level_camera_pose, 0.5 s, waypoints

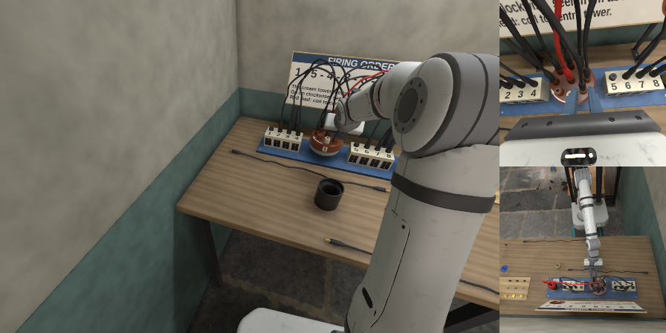R 317 450 657, 22 75 62, 95 0 -33, 19. Base. Camera 599, 0 68 73, 100 0 0
R579613414522575562595500467019 B500500500

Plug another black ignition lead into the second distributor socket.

R577611399513586550585516450025
